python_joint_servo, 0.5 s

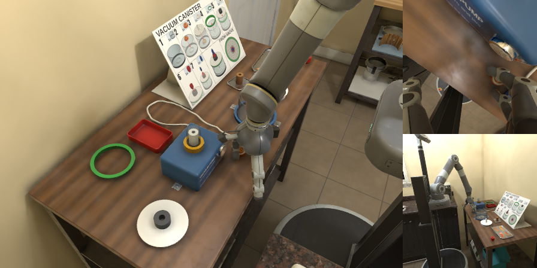R joints -44 38 -18 129 32 21 41, 420 182 24, 1 0 -100, 61 -79 1, 152, tips 0 -113 163, 30 42 177, 0 92 176, -30 64 178. Torso joints 856. Base. Camera 246 751 776, 35 -59 -73, -86 -51 0
arm.servo_j([-0.760, 0.662, -0.312, 2.244, 0.553, 0.360, 0.710])
arm.gripper.move(0.152)
arm.move_thumb(0.000, -0.113, 0.163)
arm.move_index(0.030, 0.042, 0.177)
arm.move_middle(0.000, 0.092, 0.176)
arm.move_ring(-0.030, 0.064, 0.178)
torso.move(0.856)
base.move(0.000, 0.000, 0.000)

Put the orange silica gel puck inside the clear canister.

arm.servo_j([-0.751, 0.668, -0.308, 2.235, 0.548, 0.375, 0.702])
arm.move_thumb(0.000, -0.114, 0.162)
arm.move_index(0.030, 0.046, 0.179)
arm.move_middle(0.000, 0.078, 0.181)
